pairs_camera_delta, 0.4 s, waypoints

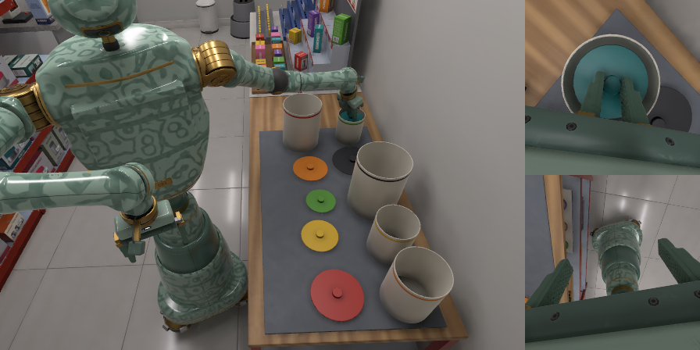R -237 164 733, 4 69 73, -92 31 -25, 110. L 391 -265 1400, 32 51 80, 52 61 -60, 22. Base. Camera 982, -4 -69 -72

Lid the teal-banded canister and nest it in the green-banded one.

R: position x=+0 y=+0 z=+0 | L: position x=+0 y=+1 z=+1 grip=+15 | base forward=+0 left=+0 turn_left=+0.0
